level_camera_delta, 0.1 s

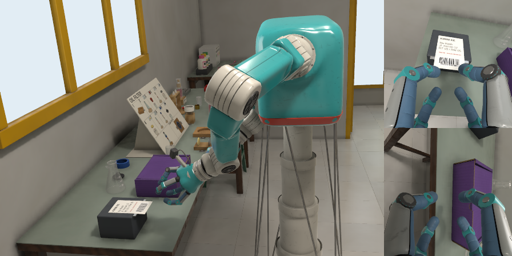R 18 606 1405, -74 63 -23, -54 -36 76, 45, tips 0 -29 123, 29 0 123, 0 29 123, -29 0 123. L -125 552 1110, -82 52 22, -27 -70 67, 39, tips 0 29 122, 24 0 122, 0 -23 122, -23 0 122. Base. Camera 685, -3 31 95, 100 8 0

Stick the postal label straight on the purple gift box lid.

R500500500t500500500i500500500m500500500r501500500 L497515504489504506503t500499501i505500502m500495502r495500502 B500500500
